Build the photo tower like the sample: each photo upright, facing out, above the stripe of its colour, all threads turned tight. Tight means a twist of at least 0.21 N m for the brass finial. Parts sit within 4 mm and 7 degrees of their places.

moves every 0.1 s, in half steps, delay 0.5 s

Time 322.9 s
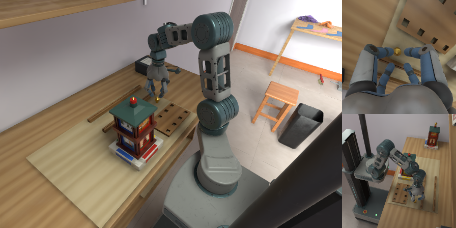C543 R495643442500600500420500440044t500468657i531500657m500532657r469500657e535546392

R500500500
hold
hold
R502520499
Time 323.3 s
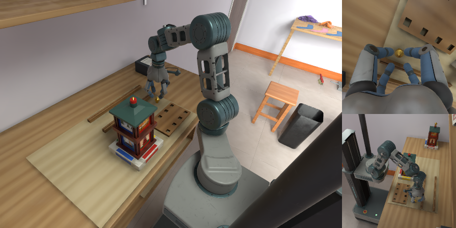C543 R495645443500600500419500441044t500468657i531500657m500532657r469500657e534547393

R502540499
R500542500
R500532500
R502518499
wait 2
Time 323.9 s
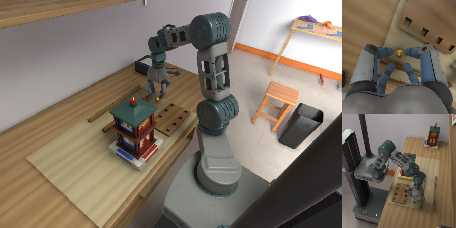C543 R495650443500600500420500441044t500468657i531500657m500532657r469500657e533548394

hold
Rt500505500i496500500m500495500r504500500
hold
Rt500505500i496500500m500495500r504500500
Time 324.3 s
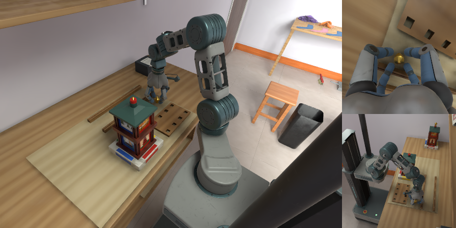C543 R495654443500600500420500441044t500468657i531500657m500532657r469500657e532549396

Rt500505500i496500500m500495500r504500500
Rt500505500i496500500m500495500r504500500
Rt500505500i496500500m500495500r504500500
Rt500505500i496500500m500495500r504500500
Rt500505500i496500500m500495500r504500500
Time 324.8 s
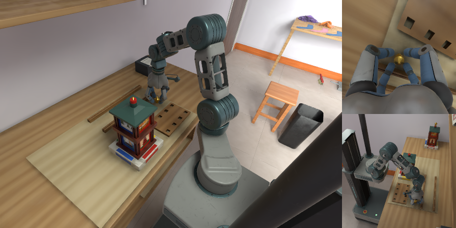C543 R495654443500600500420500441036t500473657i528500657m500528657r472500657e532549396

Rt500500499i496500501m500500499r504500501
Rt500499499i498500500m500500499r499500500
Rt500507496i492500496m500490495r508500496
Rt500514494i485500491m500481491r516500491
